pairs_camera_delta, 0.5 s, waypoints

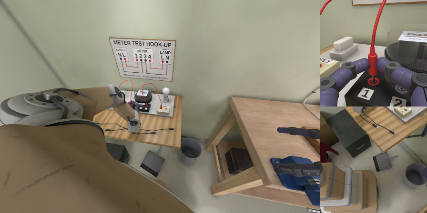R 295 94 254, -58 16 80, 71 -38 59, 126, tips 0 -74 146, 0 74 147. L -221 -30 831, -23 -67 70, 97 -17 16, 5, tips 0 10 145, 0 -12 146. Base. Camera 647, 0 -70 -71

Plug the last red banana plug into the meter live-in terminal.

R: position x=+0 y=+0 z=+0 | L: position x=+0 y=+2 z=+2 rotation rx=-0.2 ry=+0.0 rz=+0.0 grip=-5 thumb thumb_x=+0 thumb_y=-25 thumb_z=-14 index index_x=+0 index_y=+35 index_z=-21 | base forward=+0 left=+0 turn_left=+0.0
